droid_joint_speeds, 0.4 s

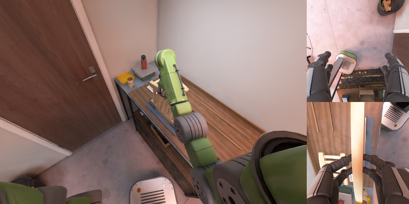R joints -8 8 83 27 107 152 -1, 573 -169 274, 7 -15 -99, -51 85 -16, 17, tips 19 -15 146, 18 18 145, -18 18 145, -18 -16 145. L joints 97 -5 80 39 116 152 -138, 26 646 206, 0 0 -100, 92 39 -1, 126, tips 18 74 147, 18 -74 147, -18 -74 147, -18 74 147. Torso joints 836. Base. Camera 107 -9 797, 62 -10 -78, -15 -99 0

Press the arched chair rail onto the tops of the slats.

[0.00, -0.04, -0.08, 0.10, 0.05, -0.06, 0.05, 0.98, 0.000, 0.000, 0.000, 0.000, 0.000, 0.000, 0.000, 0.000, 0.000, 0.000, 0.000, 0.000, 0.00, 0.00, 0.00, 0.00, 0.00, 0.00, 0.00, 0.00, 0.000, 0.000, 0.000, 0.000, 0.000, 0.000, 0.000, 0.000, 0.000, 0.000, 0.000, 0.000, 0.000, 0.000, 0.000, 0.000]
